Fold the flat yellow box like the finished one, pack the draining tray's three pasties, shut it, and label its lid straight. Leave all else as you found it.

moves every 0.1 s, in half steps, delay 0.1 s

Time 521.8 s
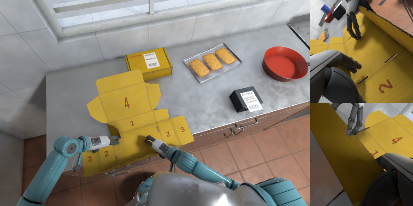C563 R504719294480597514430476567096t516493623i521606624m504608625e595687240 L442711294498600505409500458096t516512623i522394624m504393625e398659218

L451488420494500497500
Rm500481503 L451492429499512499500
Rm500480504 L449498443501522501500
L448504456504530501500
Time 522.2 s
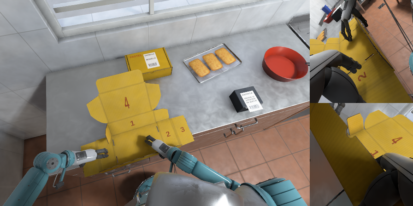C563 R504719295480597514430476567096t516493623i521606624m504607625e595687240 L430709277500600503408501461096t516512623i522394624m504393625e389643202

R507530495 L446506462506534503500
L449506461506536503500
L460508455506532503500
L486510441504524501500
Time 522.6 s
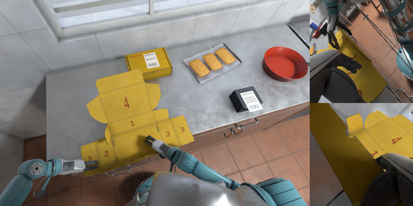C563 R504719295480597514430476567096t516493623i521606624m504607626e596687240 L420709269499600506402500481096t516512623i522394624m504393625e388637199

Rm499480502 L512510430501514501500
Rt499500500 L538508429500506500500
Rm500479502 L556506448
Rm500479502 L570504491
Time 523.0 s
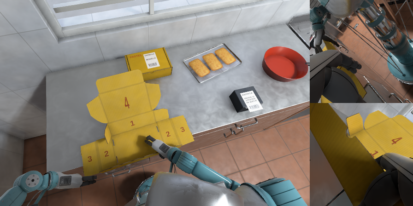C563 R504719294480597514430476567096t516493623i521606624m504607625e596687240 L422711256499600509400500493096t516512623i522394624m504393625e385623197

L568502532
L533500562497494500500
L501500574494484500500
L490500580493474499500e518568530
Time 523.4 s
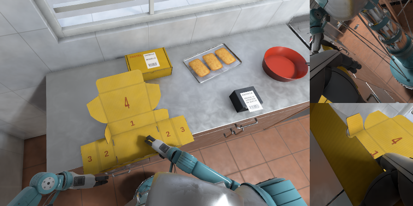C563 R504719295480597514430476567096t515493623i521606624m504607625e596687240 L433711261499600508401500490096t516512623i522394624m504393625e389639197

Rt501500500 L501500579491468498500e519560542
Rt500498500 L525500577490466496500m499500501
Rt500496500 L543500566491470498500
Rt500496500m500479502 L533500538496482499500
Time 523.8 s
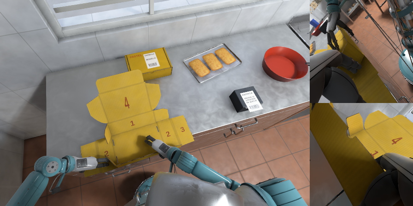C563 R504719295480597514430476567096t516492623i521606624m504607625e595687240 L434712274500600502404500471096t516512623i522394624m505394625e392648204

Rt500497500 Lm499499500
hold
hold
hold
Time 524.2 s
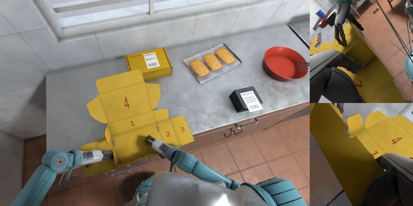C563 R504719295480597514430476567096t515487623i521606624m504607625e596687240 L438711279500600500407500464096t516512623i522394624m504394626e394653207

L537500512494498497500m500499499
L573500518490494496500
L589500506487494496500
L579500488490498496500
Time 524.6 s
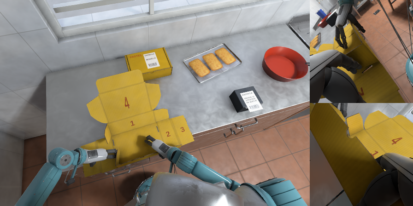C563 R504719295480597514430476567096t515487623i521606624m504607625e596687240 L446711281502600496408500462096t516512623i522395625m504394625e396657210

L524500503497500497500
L465500527504500501500i500498499
Rt500501500 L423498525508500500500
L408496503510500498500
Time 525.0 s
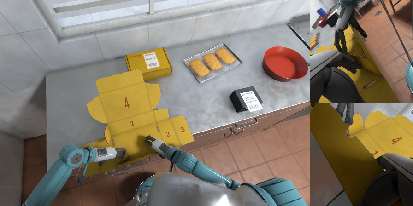C563 R504719295480597514430476567096t515487623i521606624m504607625e596687240 L452711282503600493408500461096t516512623i521395624m504393625e398660214

L400490482511498491500i500498499
L395484473512498487500
Rm499478502 L394482468512498484500i500497499
L399482471512498484500
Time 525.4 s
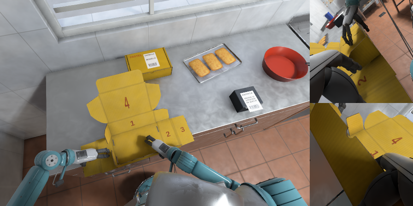C563 R504719295480597514430476567096t515488623i521606624m504607625e595687240 L432709279509600501409509460096t516512623i521398625m504393625e392649204

L437488483
Rt500501500m500478502 L477494495503500497500
hold
Rt500502500
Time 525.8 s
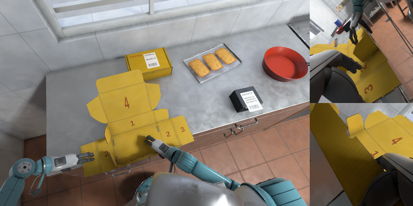C563 R504719295480597514430476567096t515488623i521606624m504607625e595687240 L418706276516598507410518460096t516512623i521396625m504393625e390642199

hold
Rt500502500
Rt500503500 L501502501
Rt500502500 L501504501
hold
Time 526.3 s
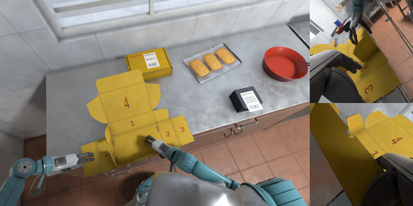C563 R504719295480597514430476567096t516492623i521606624m504607625e595687240 L418706276516598507410518460096t516512623i521395625m504393625e390642199

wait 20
Rm500477502
hold
hold
hold
hold
hold
Rm500477503
hold
hold
hold
hold
hold
hold
Rm500477502
hold
hold
hold
hold
hold
hold
hold
hold
hold
hold
hold
hold
hold
Rm501478501
hold
hold
hold
hold
Rm500477502
hold
hold
hold
Rm499477503
hold
hold
hold
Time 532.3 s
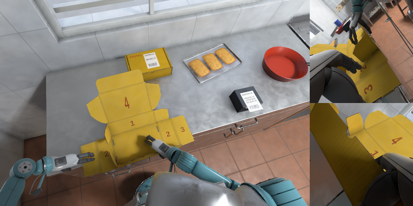C563 R504719295480597514430476567096t516493623i521606624m504607625e595687240 L418707275516598507410517460096t516512623i521395625m504393625e390643199

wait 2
L490502505495480482500
Rt501500500 L481502507488462462500
L476504505485454454500
L476504505485452454500
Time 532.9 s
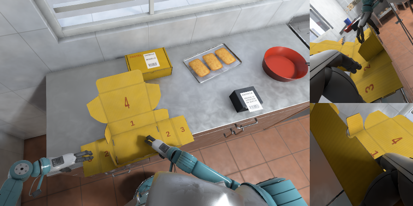C563 R504719295480597514430476567096t516493623i521606624m504607625e595687240 L417707276527596506419527448096t516512623i521395625m504393625e391645197

L478504504485452454500
L478504504486452455500
Rt499500500 L480504504486452455500
L480506504486454455500e534542474
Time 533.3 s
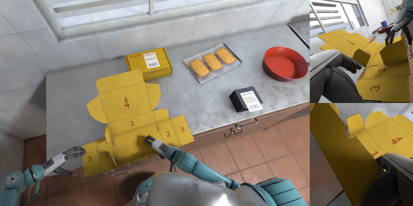C563 R504719295480597514430476567096t517493623i521606624m504607625e595687240 L413707277555583512454542422096t516512623i521395625m504393625e395650194

L482506502488454454500e545554471
L483508501489454455500e554554468
L483508498489454458500e556548465
L484510497490454461500e561546466
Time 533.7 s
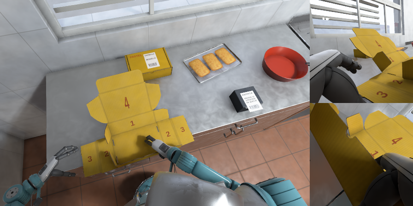C563 R504719295480597514430476567096t516492623i521606624m504607625e595687240 L410707278573563527497543410096t516512623i521395625m504393625e403660188

Rm500477502 L488514495493456464500e560540463
L491514492496456466500e566538466
L495518485501458472500e578540465
L500524479509458481500e586538470
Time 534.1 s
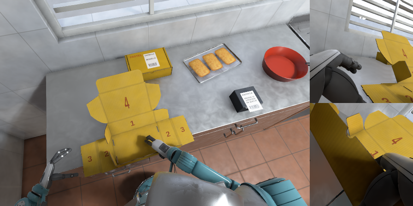C563 R504719295480597514430476567096t516492623i521606624m504607625e595687240 L407708277575544549537533413096t516512623i521395625m504393625e416669181

L508536470515462495500e597540477
L514542464522464506500
L523536480520472508500
L527522506519482503500e575536527
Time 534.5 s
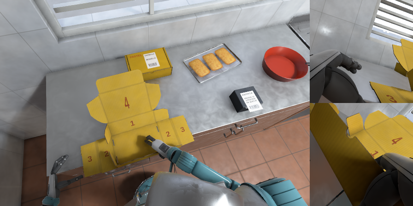C563 R504719295480597514430476567096t516492623i521606624m504607625e595687240 L408715271561533572561538431096t516512623i521395625m504393625e436677176

Rm501477503 L524498524512494492500e541524529
L519478533506504484500
L512464535496514475500
Rm500477502 L506460532487520469500
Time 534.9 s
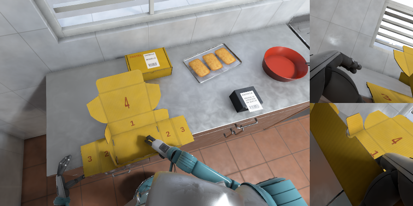C563 R504718295480597514430476567096t516492623i521606624m505607625e595687240 L412715275557524579567542439096t516512623i521395625m504393625e446682180

L507462536480524468500
L511466542476526470500t500499500
L517468550473526473500
L522468553473528476500
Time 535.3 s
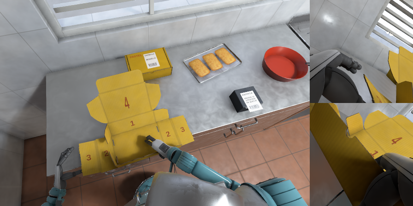C563 R504719295480597514430476567096t516492623i521606624m504606625e595687240 L415707282573518566563519425096t515513623i521395625m504393625e433677179

L530470557472530477500e404458534
L534472558471530479500t502498501
Rm500476502 L538478556469530480500
Rm500476502 L538484551472528483500t503498501
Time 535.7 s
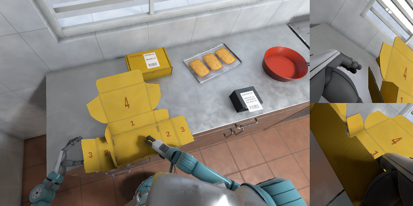C563 R504719294480597515430475567096t516492623i521606624m504607625e595687239 L421700292588516545546494411096t513513622i521395625m504393625e413669186

L524492533481518491500t503498501
hold
Lt503498500
hold
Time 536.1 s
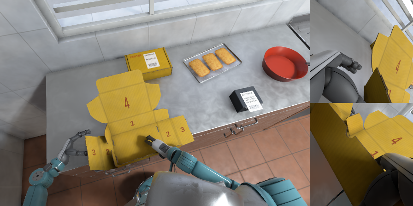C563 R504719295480597514430476567096t516492623i521606624m504606625e595687240 L427698298594514530532478408096t515512623i521395625m504393625e405665195

hold
L501500501499498499500
Lt502498501
Lt501497501
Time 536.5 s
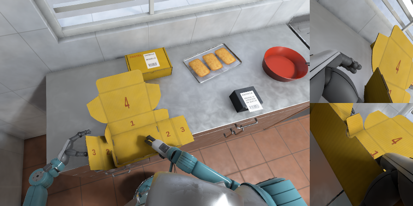C563 R504719295480597514430476567096t516492623i521606624m504606625e595687240 L427698298594514530533478408096t516511623i521395625m504393625e405665195

Lt501496501
hold
Lt501498500
hold
Lt501499500
hold
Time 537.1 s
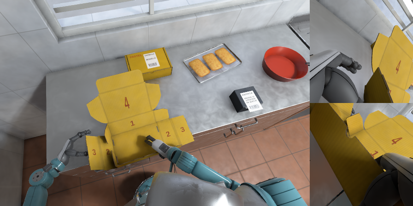C563 R504719295480597514430476567096t516492623i521606624m504606625e595687240 L427698298594514531533478408096t516508623i521395625m504393625e405665195

hold
hold
Lt500499500
hold
hold
hold
hold
hold
Rm500476501
hold
hold
hold
Rm500477502
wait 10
Rm500477503
hold
hold
Rt499500500
hold
hold
Rm500477502
hold
hold
hold
hold
Rt501500500
hold
hold
hold
hold
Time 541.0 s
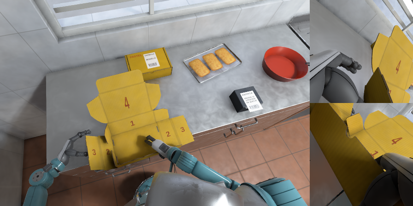C563 R504719295480597514430476567096t516492623i521606624m504606625e595687240 L427698298594514531533478408096t516508623i521395625m504393625e405665195

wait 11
Rt499501500
L502502504t500496501i500502501m500505501
R507530495485500489500 L506506517486506495500t500498500i500501500m500502500
R507528495481500488500 L511512532468512490500t500498500
L513516542458516486500i500499500
L515518543455516487500
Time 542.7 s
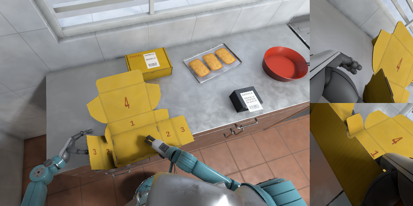C563 R504718295480597512430477568096t515493623i521606624m504606625e595687241 L428699301596513525528467410095t515507623i521397625m504396625e402663200

L515516543454516488500
Rt501500500 L518516543457516488500t501494503i500503501m500504501
L523514540464520489500t502499501i500498499m500499500
Rm501478502 L530510535475526488500t502500500
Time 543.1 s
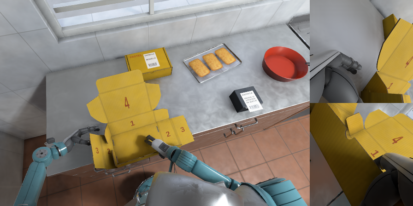C563 R504718295480597512430478568096t515493623i521606624m504606625e595688241 L432702309599508510512438422095t515506623i521397625m504396625e400661217

L540504531490536491500i500497499
L548500525502542491500t501497502i500503501m500502500
L545492513508534497500t500497501i500507501m500506500
L538486500511518502500i500507501
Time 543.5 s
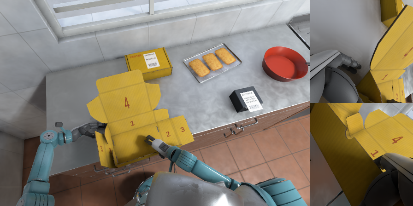C563 R504718295480597512430478568096t516493623i521606624m504606625e595688241 L439703314599500485489431428096t516508623i521395624m504395625e407663237

L525480482518500510500t499499500i500502500m501500500
L514474470519484517500t499500500i500501500m500502500e451490405
Rt499500500m500479502 L512466463521474519500e445476391
L515466462519472517500t500499500m500501500
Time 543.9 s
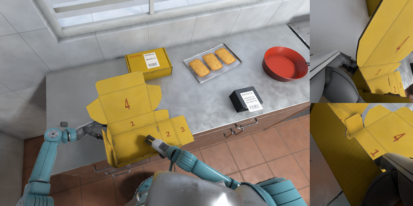C563 R504718295480597512430478568096t516493623i521606624m505606625e595688241 L445699311598509482491438422091t515505624i521400625m504399625e403662231

Rm500479502 L523478475512474514500t500497501i500503501m500502501
L529492489500474508500t501485502i500510502m500507501
Rm500479502 L531504498496474507500t501472501i500518502m500512501
L530512503499474507500t502468499i500520501m500513500
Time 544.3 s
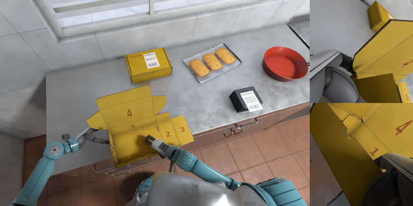C563 R504718295480597511430478568096t516492623i521606624m504606625e595687241 L449695306598521505516445418080t514499626i521407627m504401625e395655213

L521520503501474514500
Rm500479502 L511524502500474521500t501478496i499512498m500509499
L504524501502478521500t501474491i499523494m500523497
L501524499508482518500t499483494i499518495m500520498
